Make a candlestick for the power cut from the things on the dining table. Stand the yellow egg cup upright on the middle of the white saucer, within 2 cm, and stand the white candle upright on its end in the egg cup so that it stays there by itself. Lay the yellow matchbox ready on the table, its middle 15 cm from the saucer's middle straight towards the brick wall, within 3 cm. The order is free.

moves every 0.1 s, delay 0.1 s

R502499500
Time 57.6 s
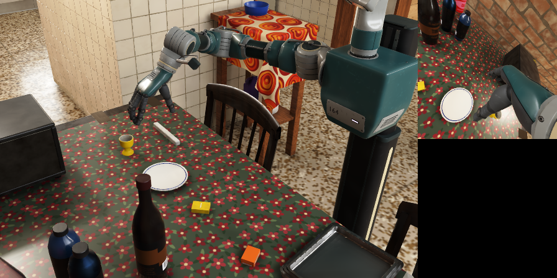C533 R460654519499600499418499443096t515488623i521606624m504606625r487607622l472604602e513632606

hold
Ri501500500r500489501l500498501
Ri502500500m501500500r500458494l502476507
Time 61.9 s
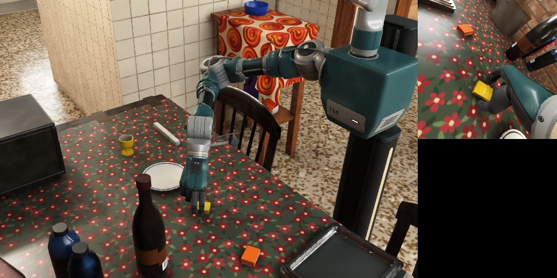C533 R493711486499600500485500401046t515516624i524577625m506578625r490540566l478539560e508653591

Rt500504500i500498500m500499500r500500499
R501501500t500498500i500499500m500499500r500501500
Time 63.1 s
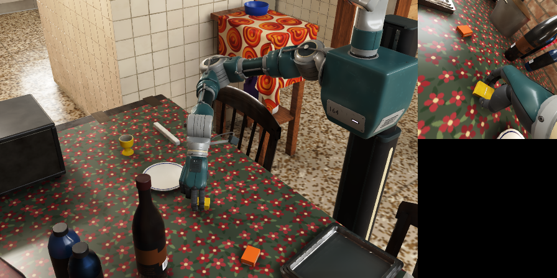C533 R492708486499600500485500401032t515523624i523569625m506570625r491540559l479540554e508653591

R482485504500507500500
R469490507500510500500
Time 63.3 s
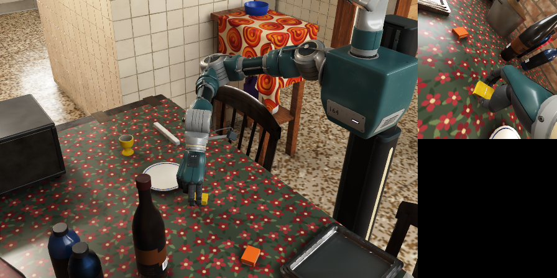C533 R490704486499600500481500402032t515523624i523569625m506570625r491541558l479540553e507651591

R458495510500514500500r499501499l500501499
R452500511501517500500
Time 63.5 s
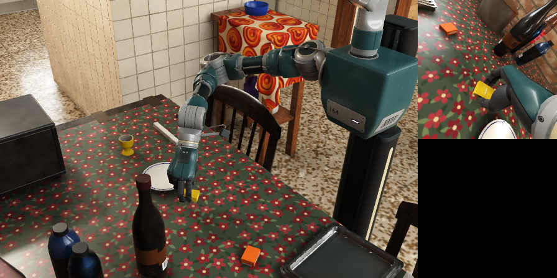C533 R479702489500600500470499405032t515523624i523569625m506570625r490541557l478541552e507650592

R449501511501517500500
R450501511500517500500r500501499e496498493
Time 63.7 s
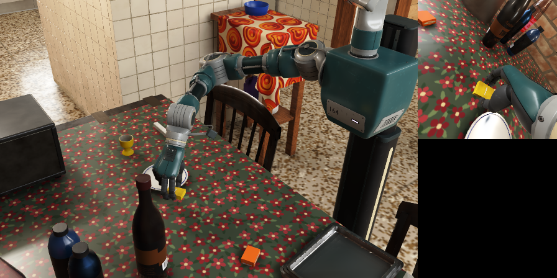C533 R471702491500600500461500408031t515523624i523569625m506570625r490541557l478542552e507650591

R452501512500517501500e496498493
R453501511500516501500e496501490
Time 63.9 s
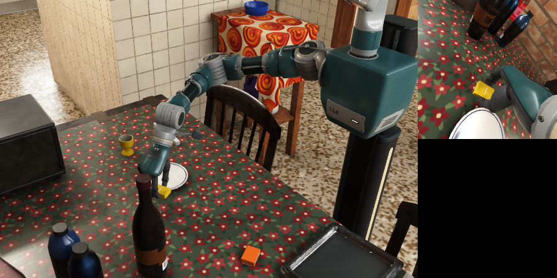C533 R460703493501600500450500414031t515523624i523569625m506570625r490542556l478542551e506650590

R454501510500516501500e495503486
R456503510500515501500e495503485
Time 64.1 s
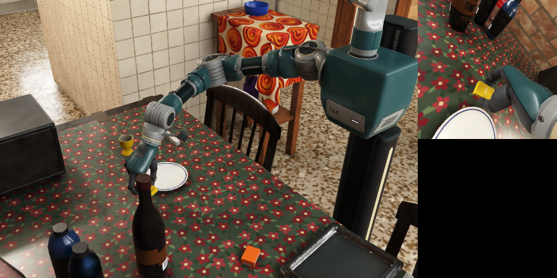C533 R449703496501600500440500420031t515523624i523569625m506570625r490542556l478542551e505650588

R461506509501514501500e495503484
R471509507501511501500e496503486
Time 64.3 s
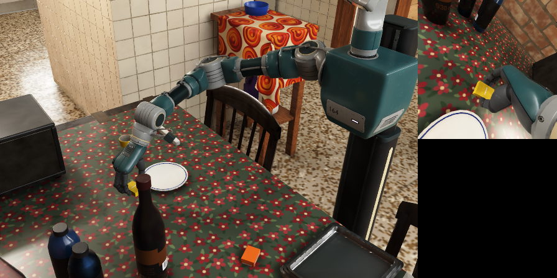C533 R440704498501600500431500427031t515523624i523569625m506570625r490542556l478542551e504650584

R482511504500507501500
R493510502
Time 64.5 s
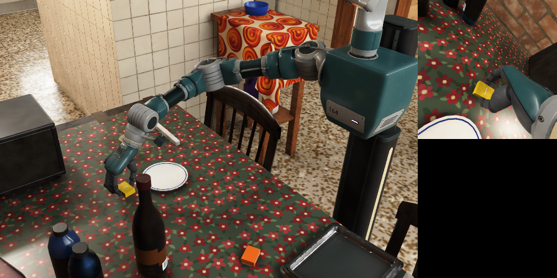C533 R434706499501600500426501433031t515523624i523569625m506570625r490542556l478542551e503651581

R499507501
hold
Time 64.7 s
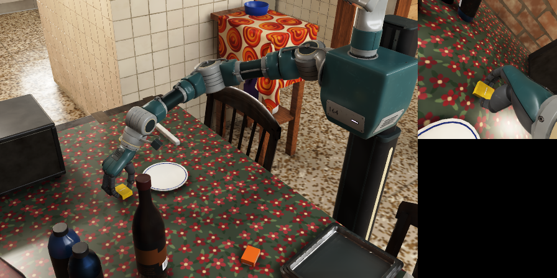C533 R433709500501600500425500434031t515523624i523569625m506570625r490542556l478542551e503652580

hold
hold
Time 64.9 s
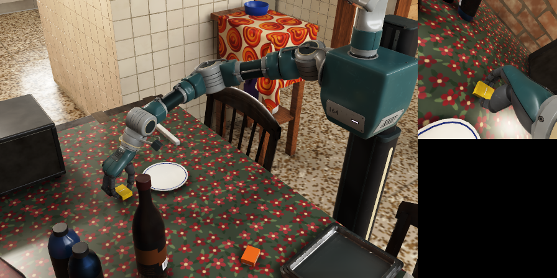C533 R433709500500600500425500433031t515523624i523569625m506570625r490542556l478542551e503652580

R502501499
R502503499
R501504498
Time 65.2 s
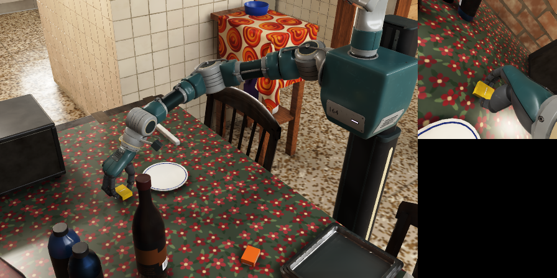C533 R433709500500600500425500433031t515523624i523569625m506570625r490542556l478542551e503652580

R501504498
R502504499
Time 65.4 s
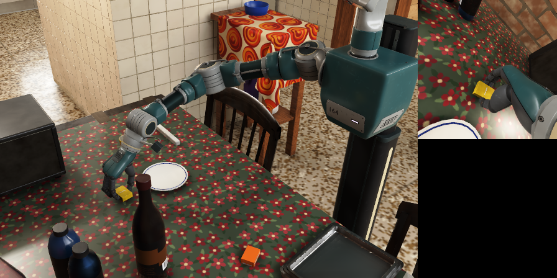C533 R433710499500600500425500434031t515523624i523569625m506570625r490542556l478542551e503652580

R502504500
R502504500
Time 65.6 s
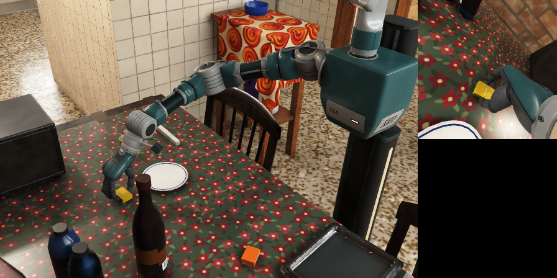C533 R433711499500600500425500433031t515523624i523569625m506570625r490542556l478542551e503653579

R501499500
R502499500
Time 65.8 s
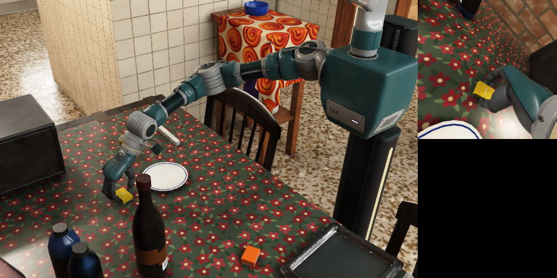C533 R433712499500600500425500433031t515523624i523569625m506570625r490542556l478542551e503653579

hold
hold
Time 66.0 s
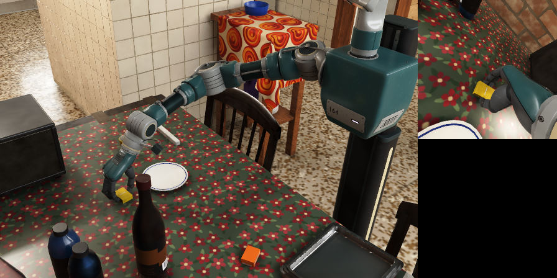C533 R433712499500600500425500433031t515523624i523569625m506570625r490542556l478542551e503653579

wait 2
Rt501513498i500494499r500501500
R501499499500499500500t500506499i500497499m500497499
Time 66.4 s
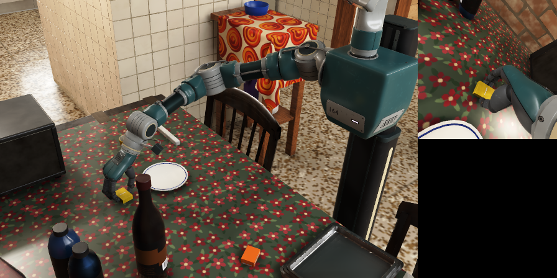C533 R433712499500600500425500433031t515523624i523569625m506570625r490542556l478542551e503653579

R501498499500497500500t500499500i499500500m500501500r500499500
Ri500501500r500499500
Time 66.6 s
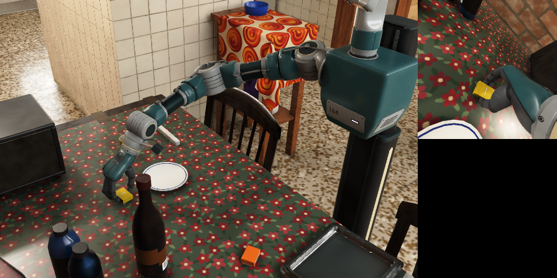C533 R433712499500600500426500433032t515522624i524569625m506570625r490543556l478542551e503653579

Rt500499500i500502500m500502500
Rt500498500i500502500m500502500
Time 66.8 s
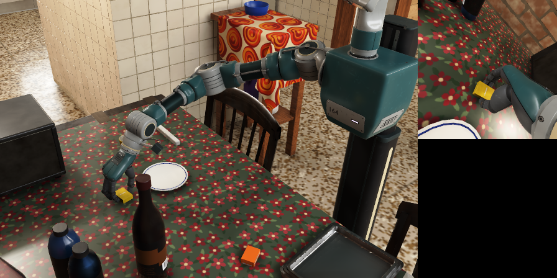C533 R433712499500600500427500431035t515521624i523570625m506571625r490542556l478542551e503653579

Rt500497500i500503500m500503500
Rt500494500i500507500m500506500r500498502l500499503
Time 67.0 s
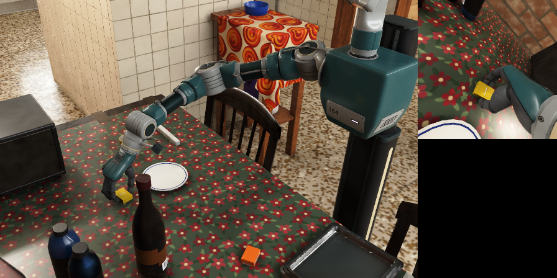C533 R433712499500600500427500432037t515520624i523572625m506573625r490542556l478542551e503653579

Rm500506500r500499506
R502496500l501497504
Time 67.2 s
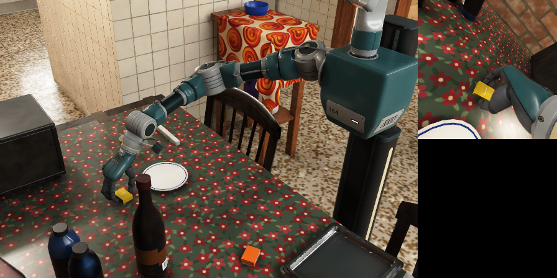C533 R433712499500600500427500432044t515517624i524576625m506576625r490541558l478541553e503653579

R502491500i500502500r500500503l501498503
R501482501r500500502l501499503
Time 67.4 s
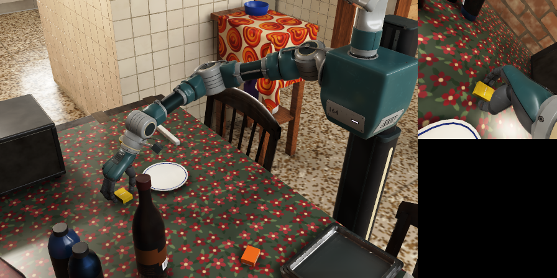C533 R433711499500600500427500432048t515515624i524578625m506579625r490541562l479539555e503653579

R501476503500501500500r500500502
R500474510500502500500r500500502l500500502
